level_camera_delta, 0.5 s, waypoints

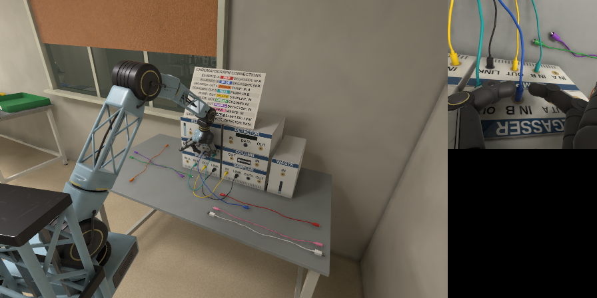R -102 616 1151, -8 97 22, -95 -14 27, 18, tips 0 -22 158, 30 124 158, 0 20 160, -30 125 157. Base. Camera 774, 2 45 89, 100 -4 0

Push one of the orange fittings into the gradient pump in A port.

R480477467500510500499t500500500i500501499m500500500r500500500 B499500500
